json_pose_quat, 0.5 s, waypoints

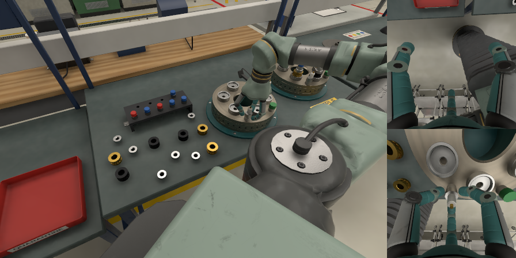R 205 -591 105, 0 0 -100, -83 -56 0, 33, tips 0 -24 147, 21 12 146, -21 12 146. L 355 126 365, 0 0 -100, 0 -100 0, 142, tips 0 82 147, 71 -41 147, -71 -41 147. Base. Head -53 49. Camera 71 -65 585, 40 -53 -75, -80 -60 0
{"right": {"position": [0.205, -0.591, 0.105], "rotation": [0.000, 0.883, -0.469, -0.001], "gripper": 0.033, "thumb": [0.000, -0.024, 0.147], "index": [0.021, 0.012, 0.146], "middle": [-0.021, 0.012, 0.146]}, "left": {"position": [0.355, 0.126, 0.365], "rotation": [0.001, -1.000, -0.001, 0.001], "gripper": 0.142, "thumb": [0.000, 0.082, 0.147], "index": [0.071, -0.041, 0.147], "middle": [-0.071, -0.041, 0.147]}, "base": [0.000, 0.000, 0.000], "head": [-0.925, 0.849]}

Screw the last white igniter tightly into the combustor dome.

{"right": {"position": [0.205, -0.591, 0.104], "rotation": [0.000, 0.988, -0.155, -0.002], "gripper": 0.032, "index": [0.021, 0.012, 0.147], "middle": [-0.020, 0.012, 0.147]}, "left": {"position": [0.355, 0.127, 0.364]}}
